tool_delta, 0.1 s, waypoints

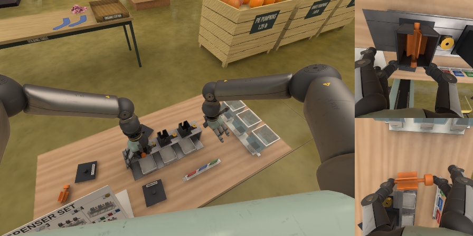R 204 682 445, 27 94 21, 58 1 -82, 79, tips 0 -51 145, 23 78 145, 0 45 146, -23 84 143. L -170 696 293, 6 99 -12, 89 0 46, 34, tips 0 26 145, 23 -83 142, 0 -26 146, -23 -84 142. Base. Camera 863, 0 80 60, 100 0 0

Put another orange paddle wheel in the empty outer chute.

R471473453496500507485t500523498i500499500m500467494r500498501 L497498482500500500513t500508499i500487491m500495500r500487491 B500500500
